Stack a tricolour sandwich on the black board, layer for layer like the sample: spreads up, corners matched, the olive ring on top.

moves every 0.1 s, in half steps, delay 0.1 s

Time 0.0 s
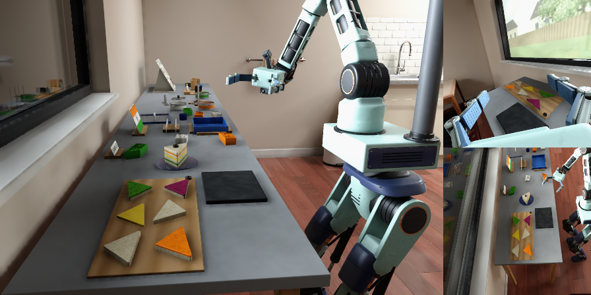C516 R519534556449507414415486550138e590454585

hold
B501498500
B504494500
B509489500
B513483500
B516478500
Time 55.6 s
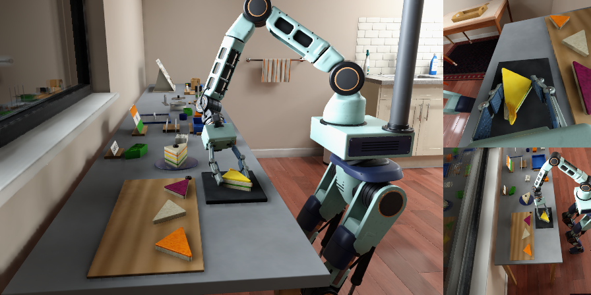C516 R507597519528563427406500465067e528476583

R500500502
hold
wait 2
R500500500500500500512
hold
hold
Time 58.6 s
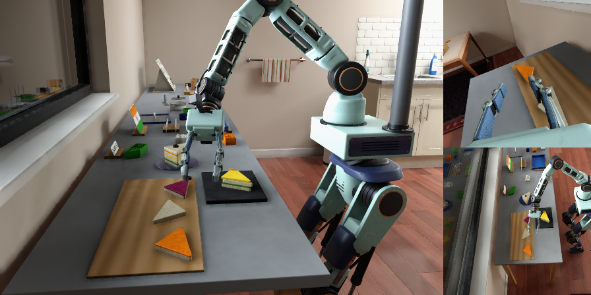C516 R485575463494556417400500508059e530469562

R465554455498510502500
R477544472498508502500
R488526486e481532503
Re493514507
hold
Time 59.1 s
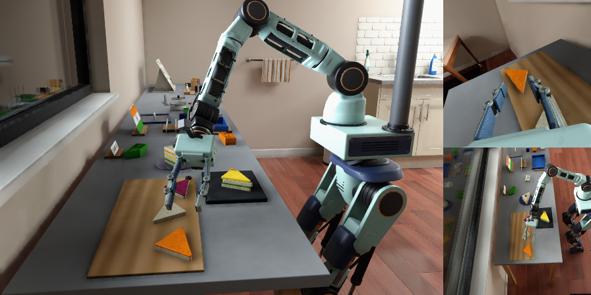C516 R478587451487554417401500515057e521483558

hold
R497518481500500500497
R494536464500498500495
R493546460
R493542468
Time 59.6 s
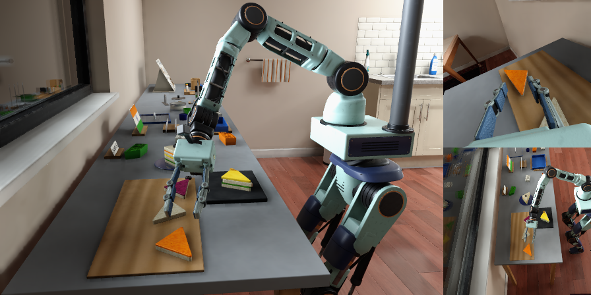C516 R477591448488554417401500515052e519488556

R496536479
R498530486
R497518493
hold
hold
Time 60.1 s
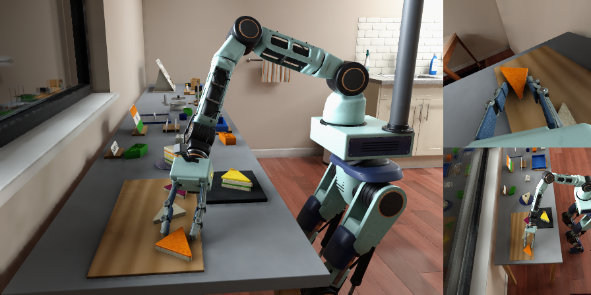C516 R476600442488554417401500515052e515496551

R500500502
R500498502502500500490
R500498502502500502473
hold
R500500502500500500500
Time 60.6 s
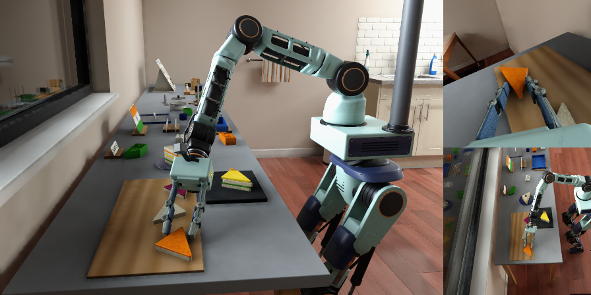C516 R476600442487555417401499515039e515496551

hold
R500500500
R500500500500500500497
hold
hold
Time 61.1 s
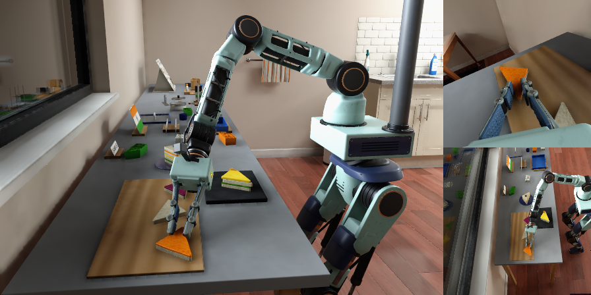C516 R476600442488555417401500515022e515496552

hold
R501482496
R499464492
R498454486
R498454479
R497454471
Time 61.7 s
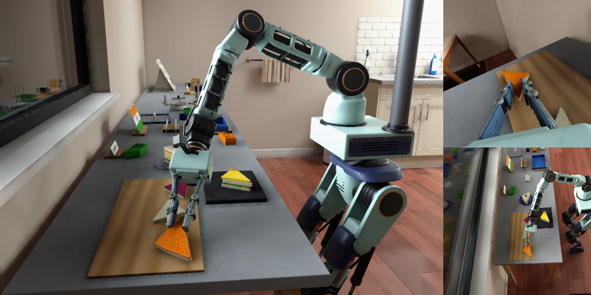C516 R476593441488555417401500515022e517491551

R494458464500500500496
R493462458
R493466456
R492458464
R494448475
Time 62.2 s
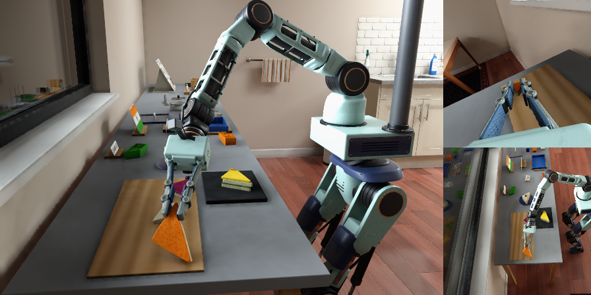C516 R475582431488555417401500514018e522485542

R497444483
R500452490
R499472496
hold
hold
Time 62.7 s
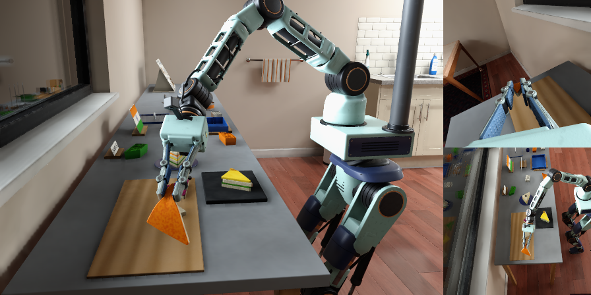C516 R474570427488555417401500514018e528478538

hold
hold
hold
hold
hold
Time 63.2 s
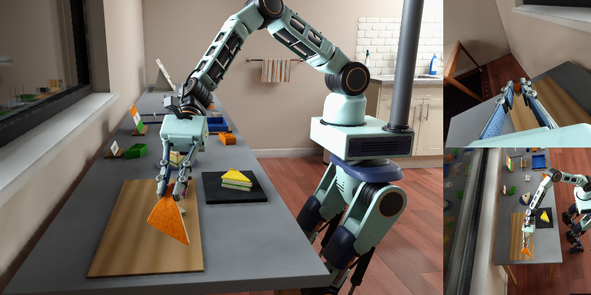C516 R474570427488555417401500514018e528478538

hold
R507482519
R517464542500498500500
R527450566502498500500
R533452579502496498500
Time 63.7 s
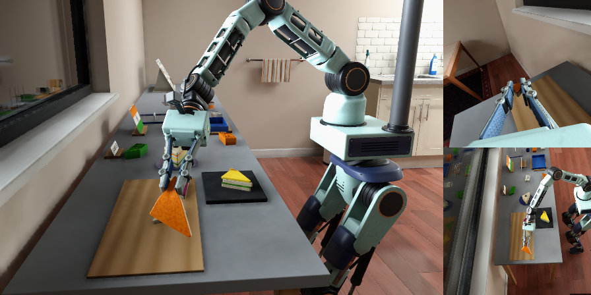C516 R476566431488555417401500514018e530474542

R539462588502496498500e541442556
R543474593504494499500e543448554
R547482593504494499500
R549490594504494499500
R551496594504494499500
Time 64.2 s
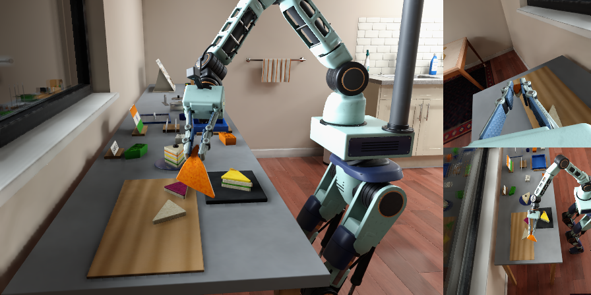C516 R486557454491557418401500511018e542458556

R551500594504494499500
R549502594504492499500
R546502595504492499500
R544504599504492499500
R542510599504492499500
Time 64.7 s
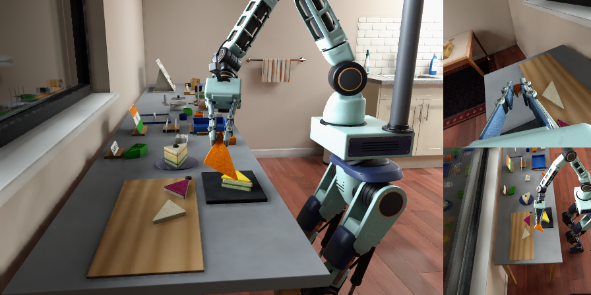C516 R499556480495559420400499506018e555449565

R538522596505492497500
R531534589505492497500
R522536571504494499500
R516534549504494499500
R510522524
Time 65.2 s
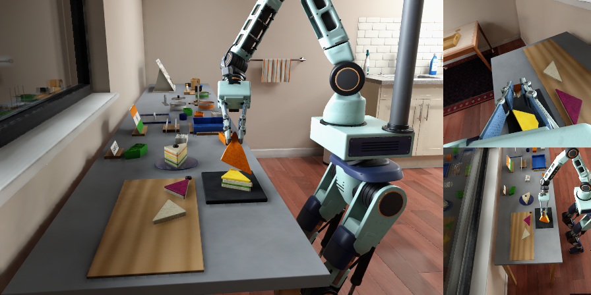C516 R508562504500562421400500500018e559448571

hold
hold
hold
hold
hold
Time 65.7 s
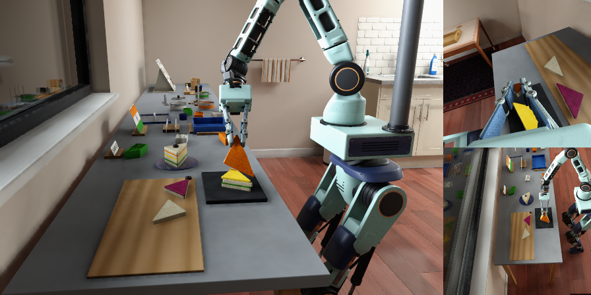C516 R509565507501563422400500498018e557448573

hold
hold
R504520499500492500500
R506540499500486500500
R504542513500486500500
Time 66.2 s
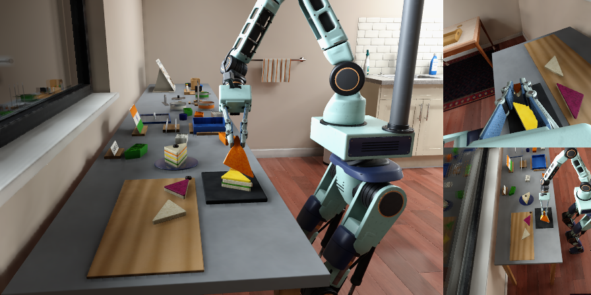C516 R510566507503563422400500496018e556449573

R503530531500490500500
R500522547
R495520554
R495522554
R495528550
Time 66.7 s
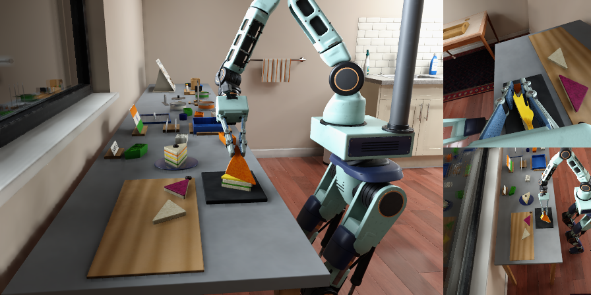C516 R510575516509563423401500489018e548455578

R494534544
R495536538
R497536528
R499534520
R498530514
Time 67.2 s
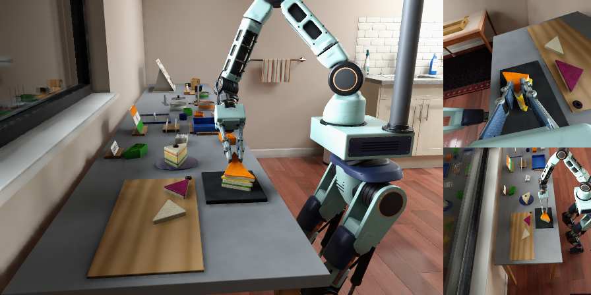C516 R508584527509563423401500489018e542461585

R499524508
R499514504
R500504502
hold
hold
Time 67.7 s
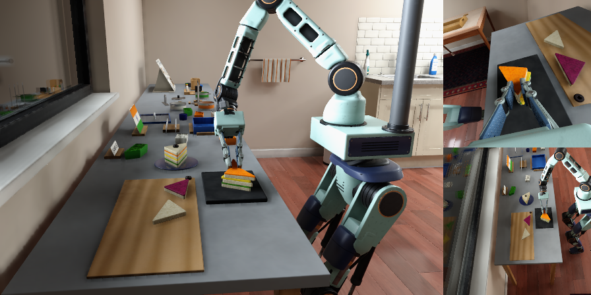C516 R508589529509563423401500489018e539465587

R504500503500506500500
R507500505500512500500
R511500508500518500500
R510500510500520500500
R509500508500518500500
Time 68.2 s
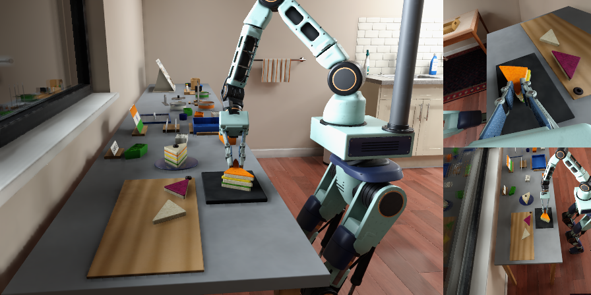C516 R510589531501563422400500499018e541463588

R505500505500512500500
R504500503500506500500
hold
hold
hold
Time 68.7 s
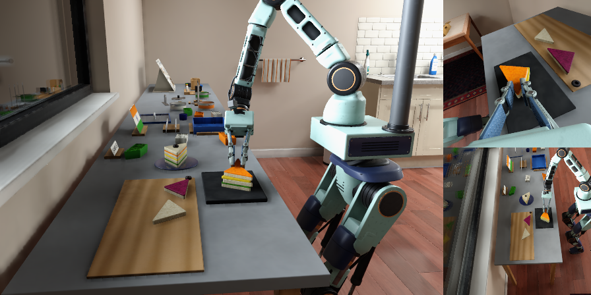C516 R511589532495563422400500507018e544462590

R491500494
R483498491
R487500494
hold
R500500500
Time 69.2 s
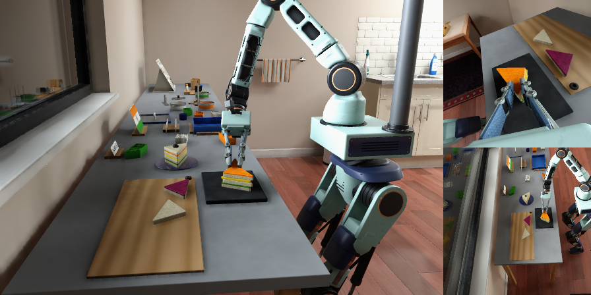C516 R509589531495563423400500507018e543462590

hold
R500500500500502500500
R500500500500510500500
R498500498500518502500
R498500498500520502500
R500502500500518500500
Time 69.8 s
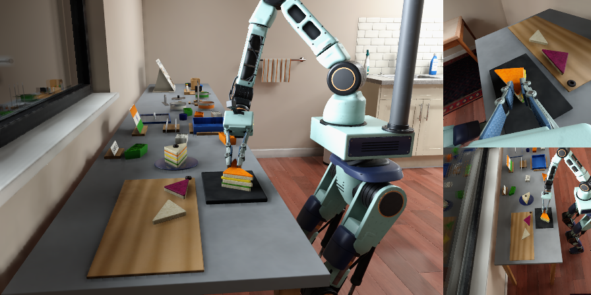C516 R508589530487563423401500516018e545462591

R500502500
R500500500500504500500
hold
hold
R498500500500500500534
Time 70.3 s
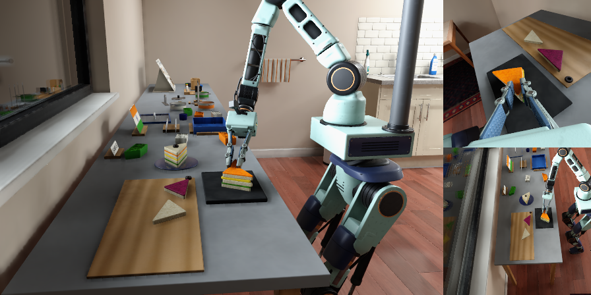C516 R508589530482563424403500523018e546461592

hold
hold
hold
hold
hold
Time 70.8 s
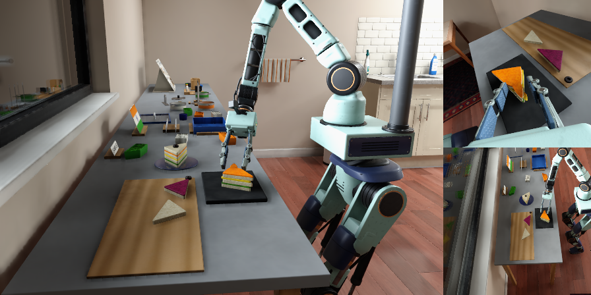C516 R508589530482563424403500523052e546461592

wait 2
R503476507
R500450510500498500500
R484432497500494500500
R463430477498488500503
R444444458496484499500
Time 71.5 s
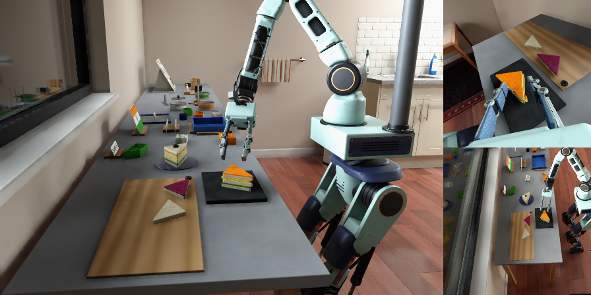C516 R507580531483563424402500521052e553454587

R433462444496480501500
R424478436496478501500
R420490433496478501500
R420498435496478501500
R420504433496480501500
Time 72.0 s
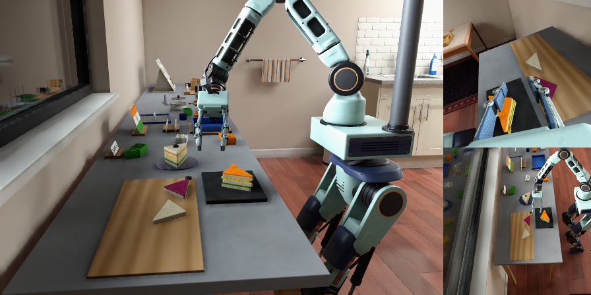C516 R489570516499561421400500502055e544458580

R422514436496480501503
R425528438496480501503
R434550446496484501500
R445566454496488501500
R461564469498492502500
